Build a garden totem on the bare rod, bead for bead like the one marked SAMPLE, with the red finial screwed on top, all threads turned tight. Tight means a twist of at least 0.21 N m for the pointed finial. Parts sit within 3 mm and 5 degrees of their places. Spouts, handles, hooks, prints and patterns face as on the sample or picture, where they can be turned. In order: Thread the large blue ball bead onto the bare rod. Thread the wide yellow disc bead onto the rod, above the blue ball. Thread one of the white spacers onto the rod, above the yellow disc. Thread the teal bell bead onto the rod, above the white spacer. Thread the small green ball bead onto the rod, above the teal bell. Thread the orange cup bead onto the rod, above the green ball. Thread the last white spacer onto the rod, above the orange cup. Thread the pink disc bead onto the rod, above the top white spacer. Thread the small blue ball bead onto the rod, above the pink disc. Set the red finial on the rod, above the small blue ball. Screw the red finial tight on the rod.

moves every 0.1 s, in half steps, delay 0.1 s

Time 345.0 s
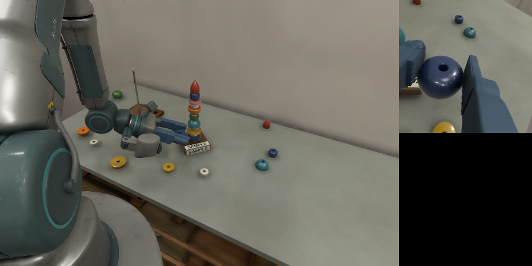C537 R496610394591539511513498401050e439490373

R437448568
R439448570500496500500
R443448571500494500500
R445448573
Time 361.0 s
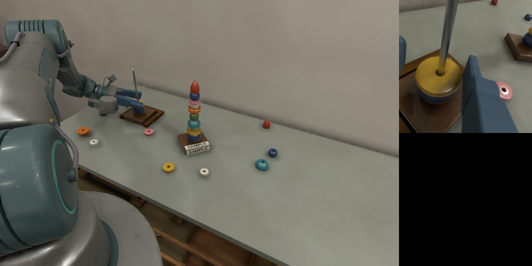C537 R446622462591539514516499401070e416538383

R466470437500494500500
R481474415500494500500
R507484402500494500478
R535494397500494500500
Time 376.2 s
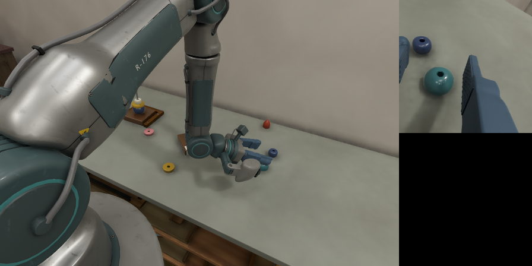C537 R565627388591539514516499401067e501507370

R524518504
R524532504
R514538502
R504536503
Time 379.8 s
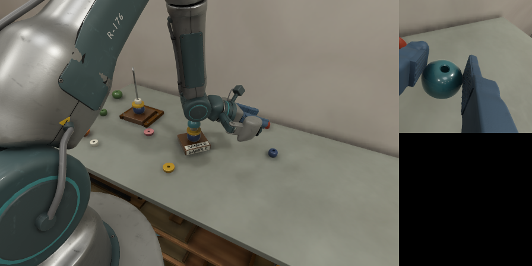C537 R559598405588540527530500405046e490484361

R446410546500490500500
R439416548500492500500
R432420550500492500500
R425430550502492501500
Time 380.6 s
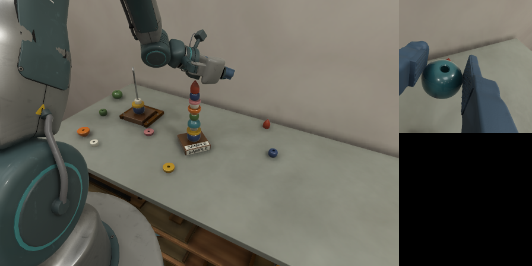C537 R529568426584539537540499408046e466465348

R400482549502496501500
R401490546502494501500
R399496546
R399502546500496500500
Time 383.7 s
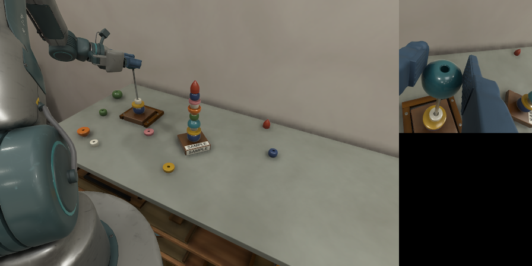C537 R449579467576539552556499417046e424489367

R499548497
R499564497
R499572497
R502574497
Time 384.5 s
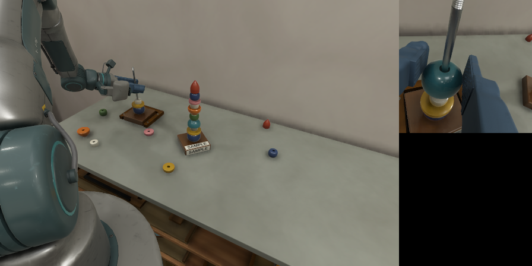C537 R449607467576539552556499417046e421507377

R501526496
R502516497499500502518
hold
hold
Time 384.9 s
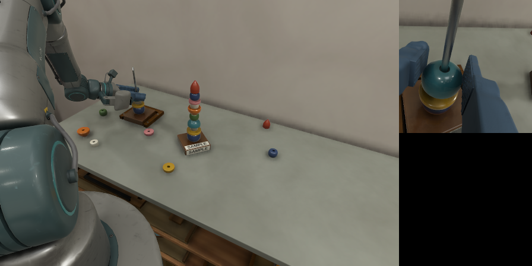C537 R449614466576539552556499417046e420513379

R499498497
hold
hold
hold
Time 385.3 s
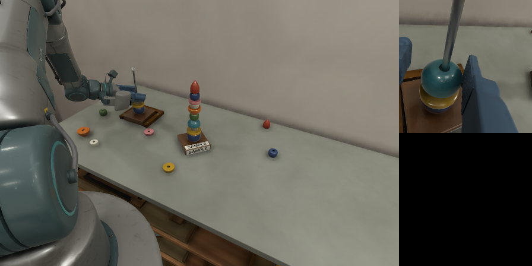C537 R449615467576539551556499417064e420513379

R495492489
R488486479
R470482470
R449484465
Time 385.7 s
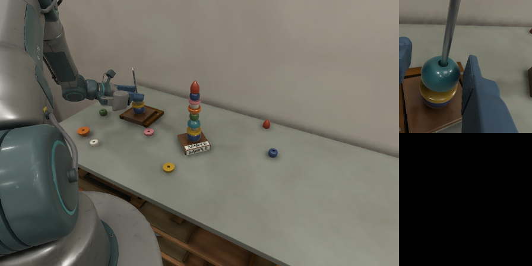C537 R447613464576539551556499417064e419512378

R427498472500496500500
R414512487501494498500
R410524503500492500500
R407532512500492500489
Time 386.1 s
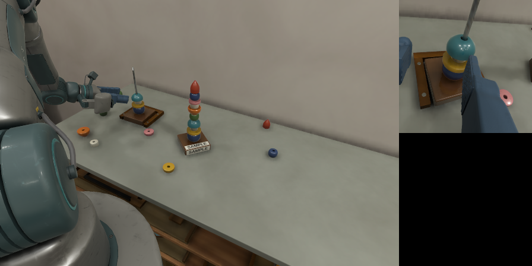C537 R431615460575539554559499419064e410512374

R407530520502492501500
R409530523502492501500
R419524526
R433522521
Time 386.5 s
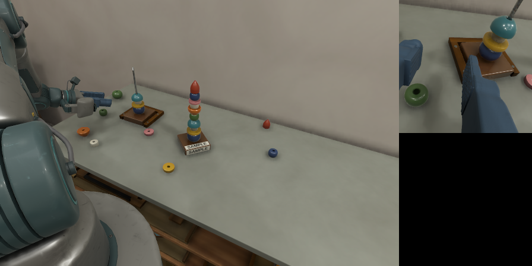C537 R411622465572539558563500422053e401525373

R458518515500498500500
R479516507
R494508501
hold
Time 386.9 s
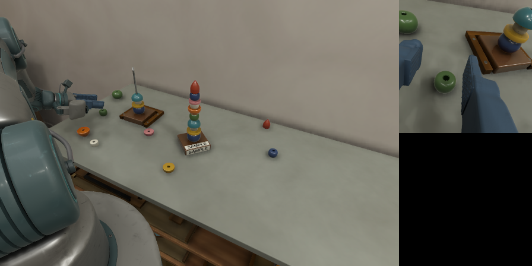C537 R403626468572539558563499422053e396536372

hold
hold
R510500503
R518504510
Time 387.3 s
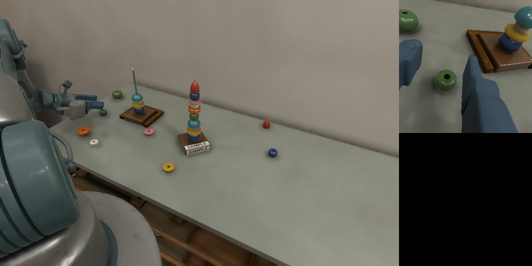C537 R403626468571539558564499423053e396537372

R524518512
R521530512
R514538509
R505536504
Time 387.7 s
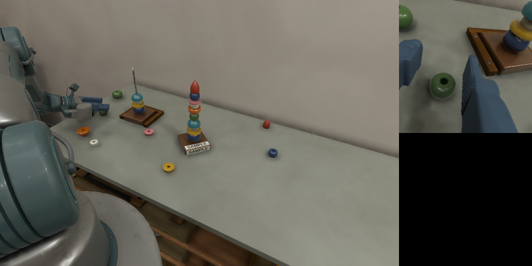C537 R407632471571539558563499423053e399541374

R500526500
R498514499
R498504499
hold
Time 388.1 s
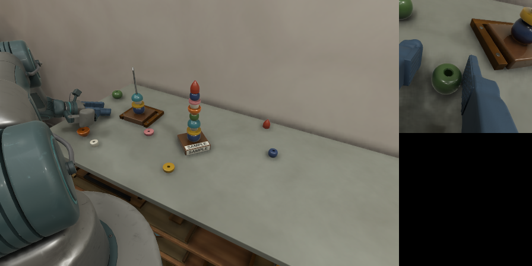C537 R407637472571539558563499423053e399548374

hold
R503496497500500500460
R503496497500500500460
R501496498500500500460
R501496498500500500460
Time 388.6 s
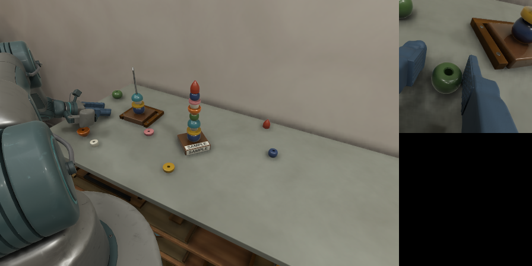C537 R407638472571539558563499423039e399548374

R500496497500500500468
hold
hold
R503496497
hold
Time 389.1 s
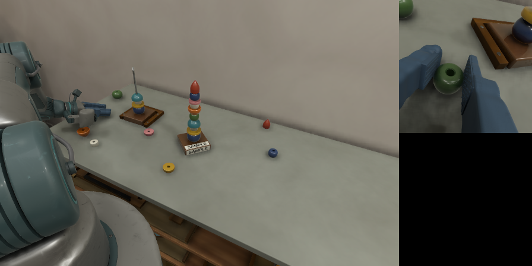C537 R407638472571539558563499423031e399548374

hold
hold
R503484497
R507470495
R516446490
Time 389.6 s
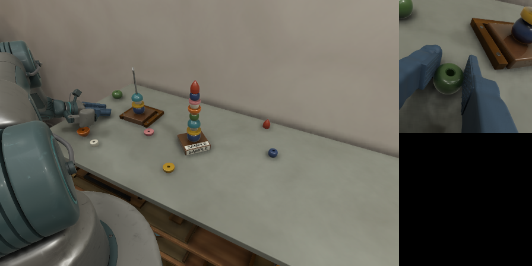C537 R407637472571539558563499423031e399547374

R526424485502502501500
R537408481
R544404477
R549402473
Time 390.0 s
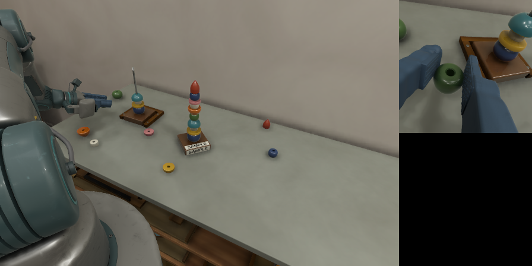C537 R412623470571539559564500423031e401530374

R551402474
R553400478498500499500
R553402481498498499500
R557404487500496500500
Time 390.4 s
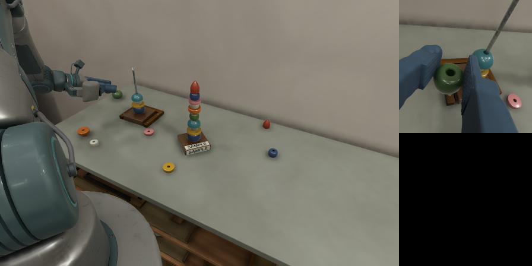C537 R422602465571539559564500423031e408506370

R561406497500496500500
R567412508500496500500
R569420515501494498500
R566438522501494499500
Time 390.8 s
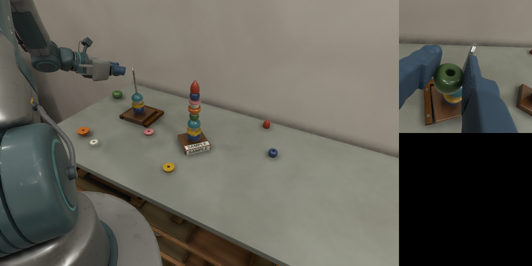C537 R435583464568540561567499426031e419488364

R559458522500496500500
R540484516500498500500
R523502508
hold
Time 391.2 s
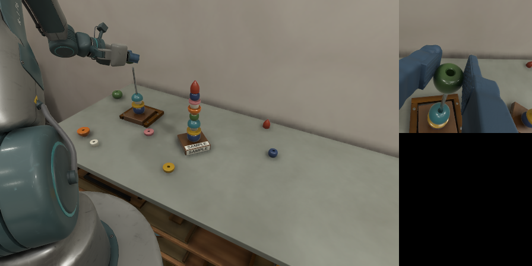C537 R447574469566540563569499428031e427482363

R501500499
hold
hold
R503504497503498500500
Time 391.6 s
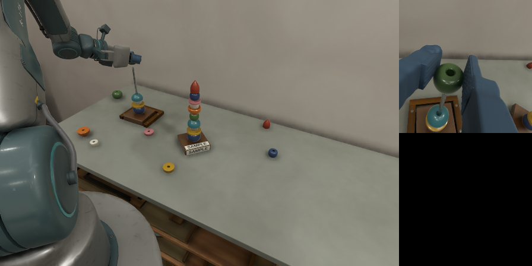C537 R448575470566540563569499428031e428483364

R501512499
R501516499
R500516497
R501522496
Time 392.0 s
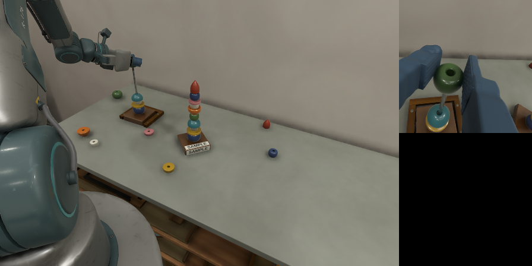C537 R448579470566539564570500428031e427485365

R501532496
R501552499
R501568499
R501578496
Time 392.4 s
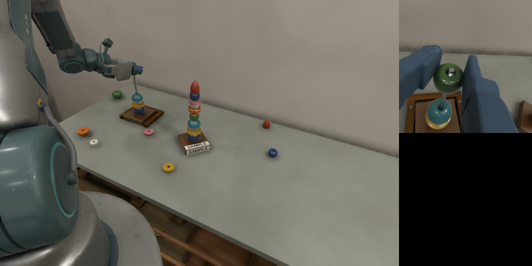C537 R448588470566539564570500428031e426489368

R501576496
R501564496
R501550496500500500500
R501532496
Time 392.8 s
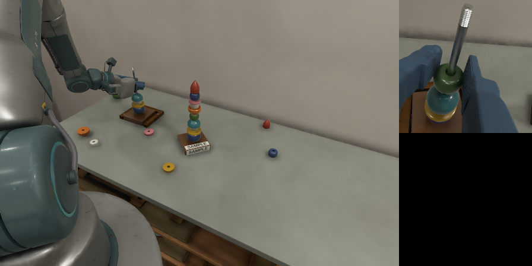C537 R448604470566539564570500428031e424500374

R500518497500500500520
hold
hold
hold
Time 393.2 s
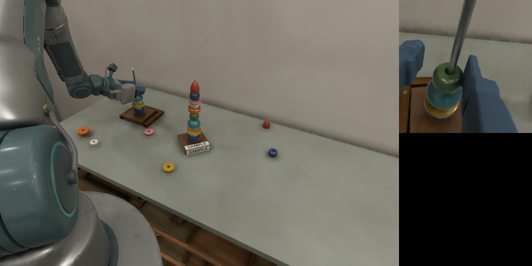C537 R448608470566538564570500428051e423504376

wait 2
R497494489
R490490476
R471490458
R452496446
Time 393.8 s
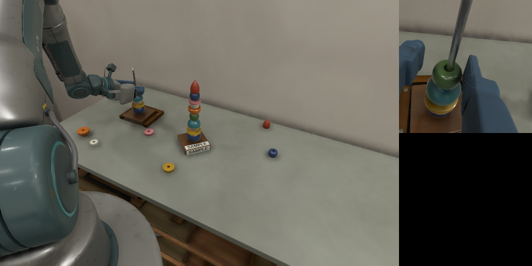C537 R447607468566539564570500428051e422503375

R435510438
R425524437500500500513
R422530440
R421532441
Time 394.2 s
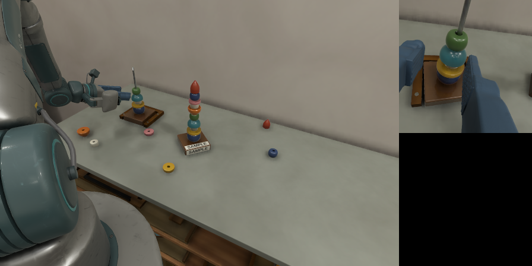C537 R434609455566538565570500429051e413502370

R421530438
R419528437499500501500
R421526435
R422524439
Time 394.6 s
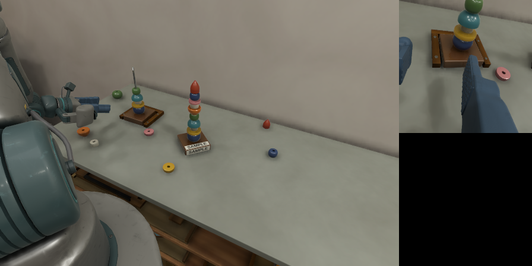C537 R417616443566538565570500429064e399507365

R430526446
R438528457
R461526471
R481520485
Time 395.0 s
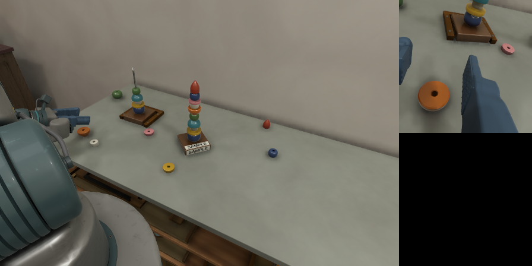C537 R401623432566539565570500429064e388513358

R494510494
hold
hold
hold
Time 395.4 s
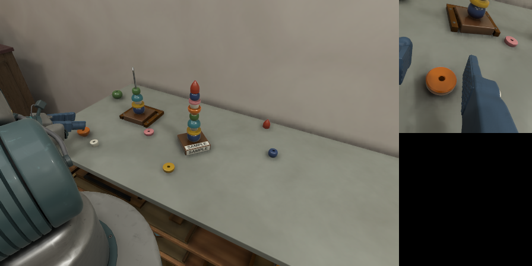C537 R398626430566539564570500429064e386516357

R509500503
R516506510
R519518515
R519528515
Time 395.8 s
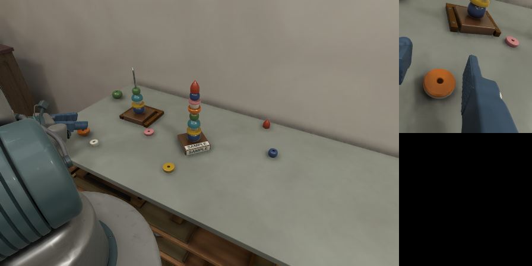C537 R400627432566539564570500429064e386516358

R513536510
R501536504500500500500
R497526500
R499514499
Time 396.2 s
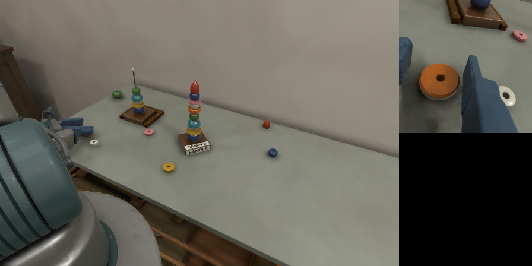C537 R402635434566539564570499428064e387523361

R501504499
hold
hold
R500496497500500500460
R500496497500500500460
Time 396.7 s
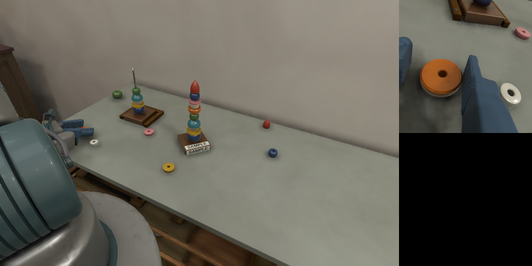C537 R402637434566539564570499429064e387525362

R501496499500500500460
R501498499500500500460
R501498499500500500490
R500498497501500501490
